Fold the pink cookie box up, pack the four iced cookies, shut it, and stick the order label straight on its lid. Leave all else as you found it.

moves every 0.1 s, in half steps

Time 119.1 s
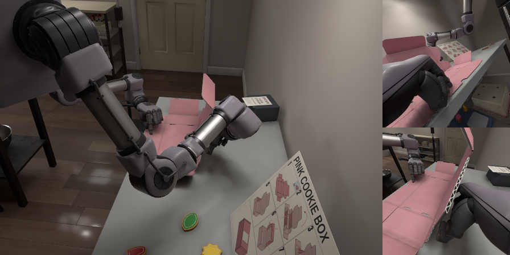C533 R516657459450586498506505600030t516516609i524577611m505544575r489540566l473538559e479620382 L461671501526576440443562554000t521456580i520453625m505457574r489460566l473462560e387621491

Ri500499499 Li499514493
hold
hold
R512502486 L497506497502500501500
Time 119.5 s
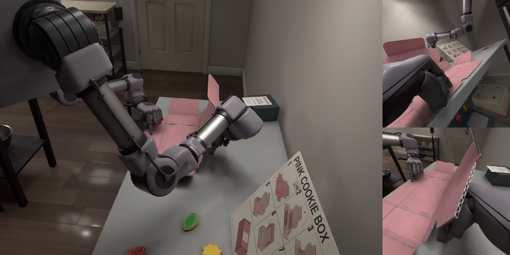C533 R517657459450586499506505600030t516516609i524577610m505544575r489540566l473538559e480619383 L461671501526575440443562554000t521456580i520453624m505457574r489460566l473462560e387621491

R529496478t500498502i500503502 L498500499500500500500
R543464492505502497500t499494507i500506507 L501494498i499515493
R549430516508502494500t499491511i500506510 L499490502
R546414526509502492500t500491513i501509513 L499478502
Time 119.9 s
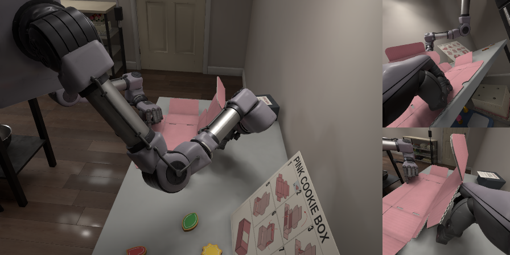C533 R526647459452588502507501600041t515508618i524584619m505544575r489540566l473538559e487615381 L461669501526575440443562554000t521457581i520461621m505457574r489460566l473462560e387622491

R536414526509500492500t500490509i501510509 L500466500i500498501
R525418524509500492500t500490504i501510504 L500476497i501493503
R513422525509500492500t500490501i501510501 Li501493503
R500426524508498491500t500489499i501510500 L500500500
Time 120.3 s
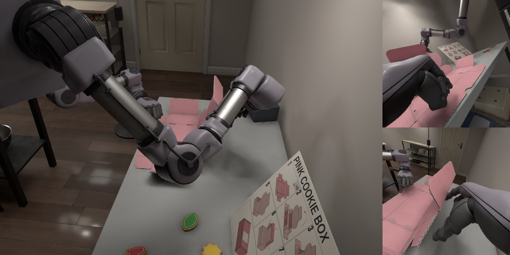C533 R531629465458591508507494600061t515495625i525599626m505544575r489540566l473538559e494610383 L461665501526576440443562554000t521457581i520455624m505457574r489460566l473462560e385623489

R490432523508496491500t501491498i501508498
R481434526509496492500
R472442526508494494500t500497499 Li500499500
R458444530509492492500
